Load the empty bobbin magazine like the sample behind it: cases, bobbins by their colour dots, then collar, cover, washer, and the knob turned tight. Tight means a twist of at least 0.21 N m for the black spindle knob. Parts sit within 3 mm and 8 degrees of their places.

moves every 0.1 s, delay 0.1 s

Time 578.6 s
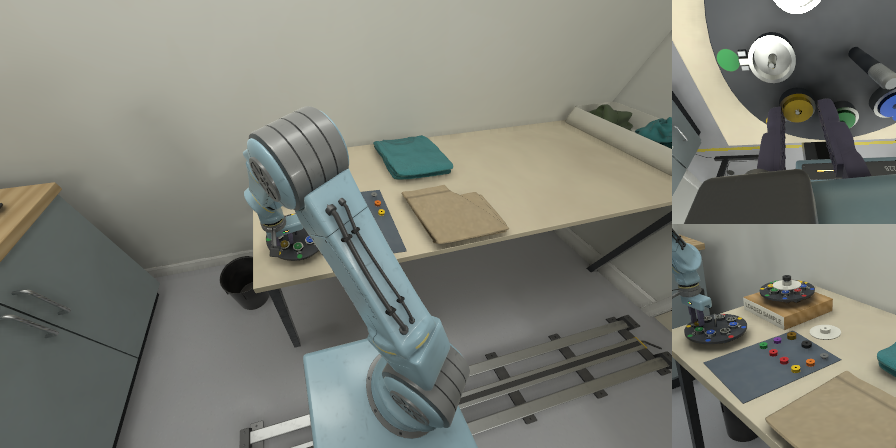C548 R459648359501600501592498539028e492539309

R502485502
R509478508
R519475516499500500500
R529478525
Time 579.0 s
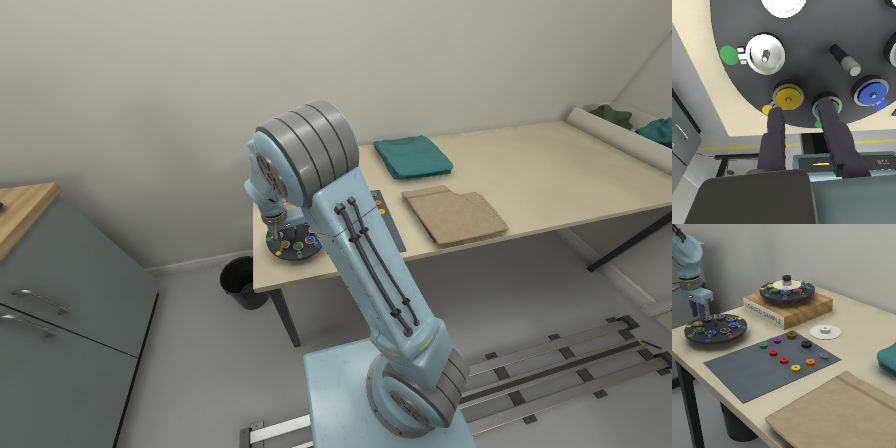C548 R463639363501600501592499539028e497535308

R536484531e518497510
R540491536e517500515
R541497536e516503519
R542503537
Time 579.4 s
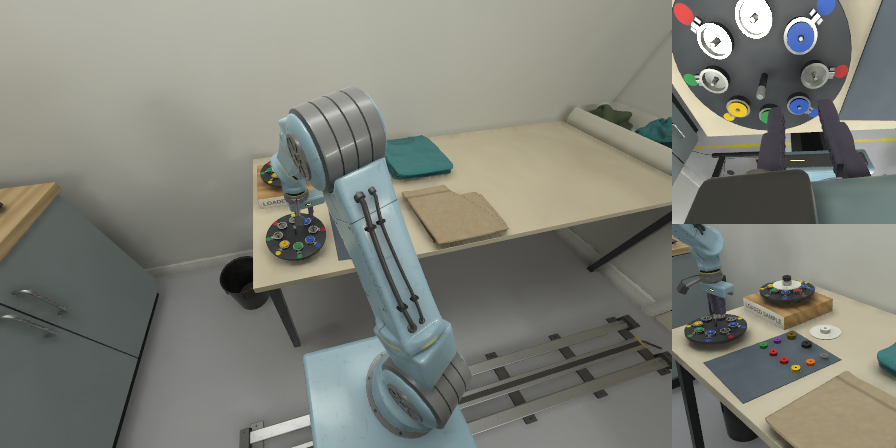C548 R480635377501600500592499539028e504535315

R541509535500500501500
R539516534
R537522532
R528527525
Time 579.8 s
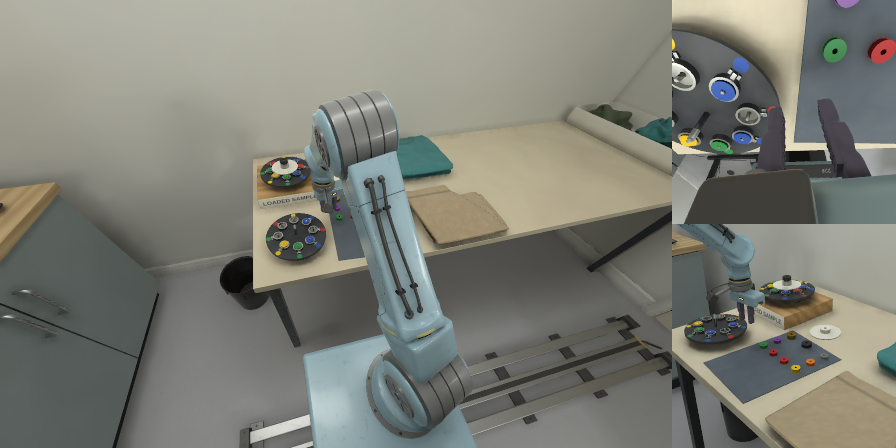C548 R497641392500600500592500539028e511540327

R520530517
R510525509
R504519504
R501510501
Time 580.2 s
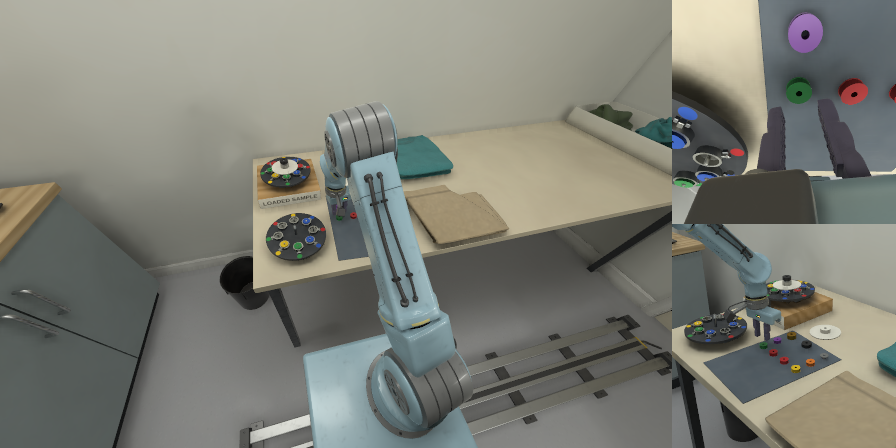C548 R502652397500600500592500539028e512547335

hold
hold
hold
R499505500
R500509500
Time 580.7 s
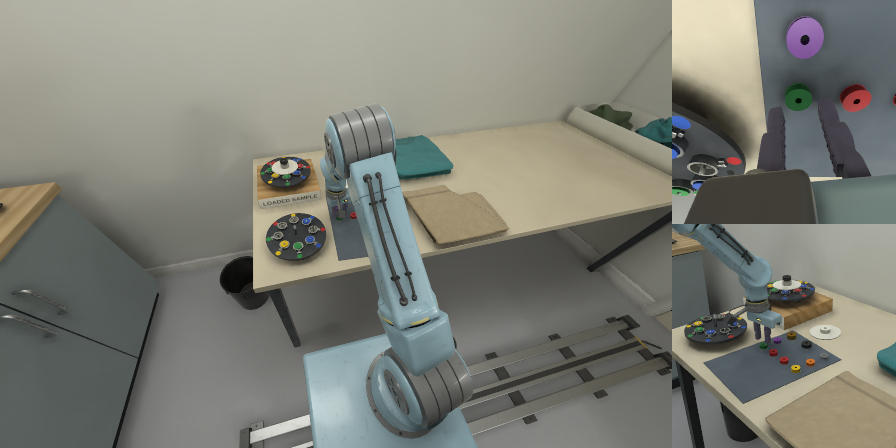C548 R503653397500600500592500539028e512547335

R500510500
R500507501
R500505500
R500502500
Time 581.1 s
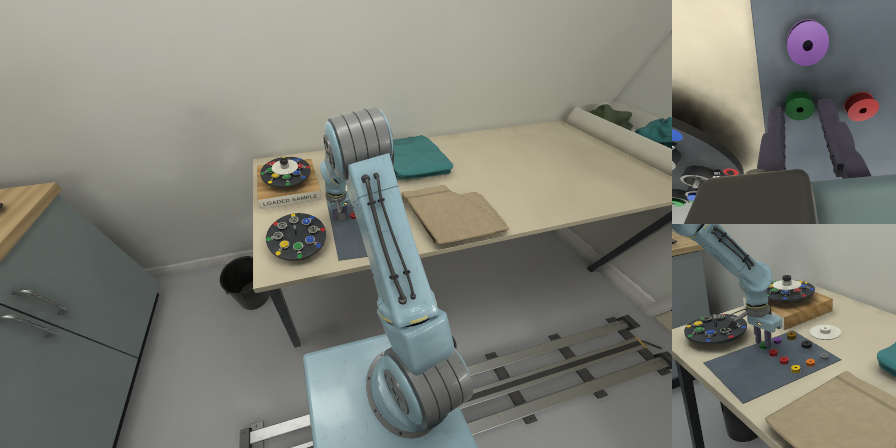C548 R502657397500600500592500539028e512549337

hold
R500499500500499500472
R500500500
R500500500500500500500
